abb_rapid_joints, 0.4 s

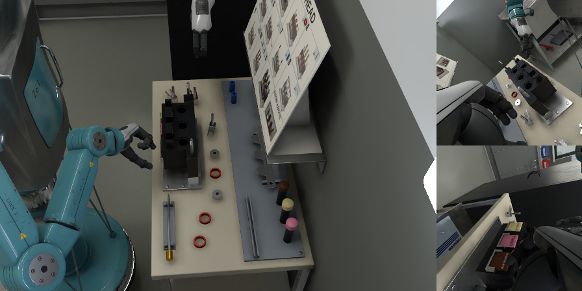R joints 28 43 -62 137 15 -61 -15, 361 -78 125, 58 -8 -81, 15 99 1, 29, tips 15 16 124, 15 77 125, 7 44 74. L joints 68 44 -54 79 100 -84 -62, 509 226 216, 0 0 -100, 0 100 0, 36, tips 15 -21 124, 24 -72 126, 7 -72 125. Torso joints 359. Base. Camera 447 -846 1075, 7 64 -77, 100 -9 2
T_ROB_R: MoveAbsJ [28.0,43.3,-61.7,137.2,14.5,-61.3,-14.6], vmax, fine, tool0;
T_ROB_R: g_MoveTo 29.3;
T_ROB_R: Set_thumb [15.0,16.1,124.4];
T_ROB_R: Set_index [15.1,77.4,125.2];
T_ROB_R: Set_middle [6.6,43.5,73.6];
T_ROB_L: MoveAbsJ [68.1,43.7,-54.4,79.1,100.4,-83.8,-61.6], vmax, fine, tool0;
T_ROB_L: g_MoveTo 35.8;
T_ROB_L: Set_thumb [15.3,-21.4,124.0];
T_ROB_L: Set_index [23.9,-72.3,125.5];
T_ROB_L: Set_middle [6.6,-72.2,125.2];
Set_torso [358.9];
Set_base [0.0,0.0,0.0];

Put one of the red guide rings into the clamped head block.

T_ROB_R: MoveAbsJ [22.4,54.7,-52.6,135.3,24.1,-56.3,-2.6], vmax, fine, tool0;
T_ROB_R: g_MoveTo 29.7;
T_ROB_R: Set_thumb [15.2,16.2,124.4];
T_ROB_R: Set_index [15.1,77.0,125.2];
T_ROB_R: Set_middle [6.6,43.5,73.7];
T_ROB_L: g_MoveTo 35.6;
T_ROB_L: Set_thumb [15.4,-21.8,124.3];
T_ROB_L: Set_index [23.8,-72.4,125.5];
T_ROB_L: Set_middle [6.7,-72.4,125.3];
Set_base [-0.2,-0.1,0.0];
